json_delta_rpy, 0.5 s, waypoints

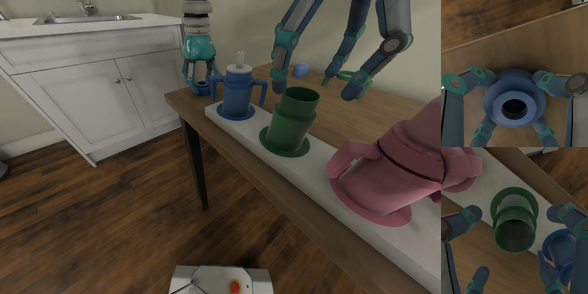R 359 -104 932, -1 0 -100, 84 54 -1, 86, tips 0 -50 123, 50 0 123, 0 50 123, -50 0 123. L 593 72 818, 0 0 -100, 93 -38 0, 53, tips 0 33 123, 33 0 122, 0 -33 122, -33 0 123. Base. Camera 159 3 1000, 71 2 -71, 3 -100 0

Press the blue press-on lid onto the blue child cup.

{"right": {"position": {"x": 42.4, "y": -42.0, "z": 5.1}, "rotation": {"roll": 0.0, "pitch": 0.2, "yaw": 7.0}, "grip": 0.69, "thumb": {"thumb_x": 0.0, "thumb_y": 0.3, "thumb_z": 0.1}, "index": {"index_x": 0.4, "index_y": 0.0, "index_z": 0.0}, "middle": {"middle_x": 0.0, "middle_y": 0.4, "middle_z": 0.0}, "ring": {"ring_x": -0.4, "ring_y": 0.0, "ring_z": 0.0}}, "left": {"position": {"x": -0.6, "y": -0.4, "z": 16.9}, "grip": 0.30, "thumb": {"thumb_x": 0.0, "thumb_y": -26.6, "thumb_z": -11.8}, "index": {"index_x": -36.7, "index_y": 0.0, "index_z": -19.0}, "middle": {"middle_x": 0.0, "middle_y": 36.2, "middle_z": -18.2}, "ring": {"ring_x": 36.8, "ring_y": 0.0, "ring_z": -19.2}}, "base": {"forward": 0.2, "left": 0.0, "turn_left": 0.0}}
